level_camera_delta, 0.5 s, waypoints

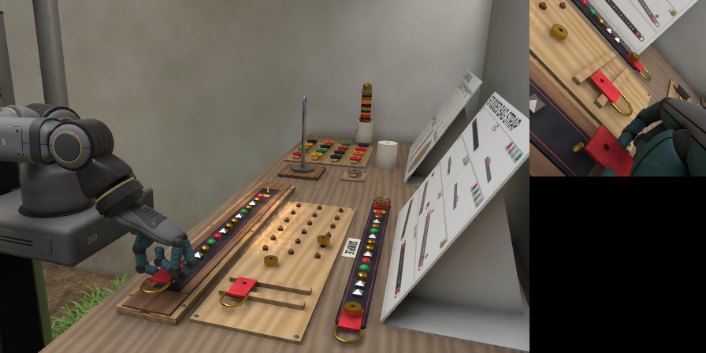R -134 326 589, 0 100 0, 95 0 -32, 13, tips 14 21 90, 15 56 91, 6 38 53. Base. Camera 1140, 0 28 96, 100 -1 0

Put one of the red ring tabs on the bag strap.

R502508513500497500487t500508497i502490496m500500500 B500500500
